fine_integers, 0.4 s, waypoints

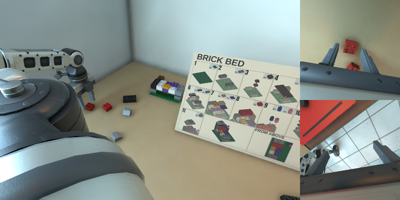R 378 -530 184, 0 0 -100, 0 -100 0, 110. L 149 629 37, 0 0 -100, 83 55 0, 54. Base. Head 54 40. Camera 89 69 469, 44 62 -65, 81 -58 0
37821,-53001,18382,31415,15,-4,11000,14916,62916,3666,-14854,-27649,1,5353,0,0,0,9509,7052

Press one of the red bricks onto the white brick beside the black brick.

37821,-53004,18383,31415,14,-3,11000,15013,62895,1965,-14857,-27649,-5,5353,12,3,-3,9504,7053
